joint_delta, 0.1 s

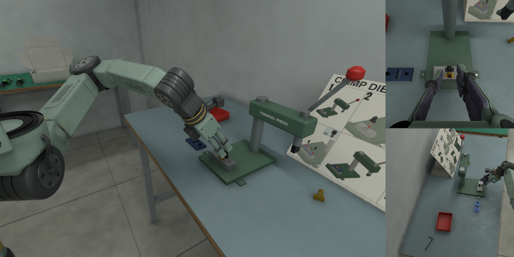R joints -43 107 72 133 100 82 -77, 647 -196 87, 55 -18 -82, -32 -95 0, 30. Torso joints 536. Base. Camera 211 -467 416, 67 58 -47, 65 -76 -1

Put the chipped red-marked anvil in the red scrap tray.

R501497507503507497497500 B500500500
